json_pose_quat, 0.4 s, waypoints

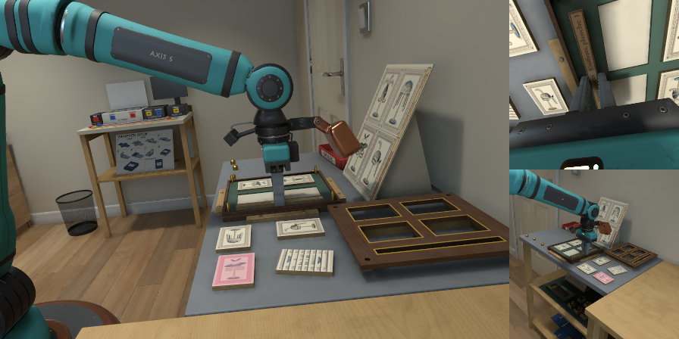R 731 84 28, 0 0 -100, -15 99 0, 15. Camera 801 -584 293, -16 95 -28, 99 14 -11
{"arm": {"position": [0.731, 0.084, 0.028], "rotation": [0.002, 0.077, -0.997, 0.001], "gripper": 0.015}}

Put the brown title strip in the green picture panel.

{"arm": {"rotation": [0.000, 0.077, -0.997, -0.001], "gripper": 0.030}}
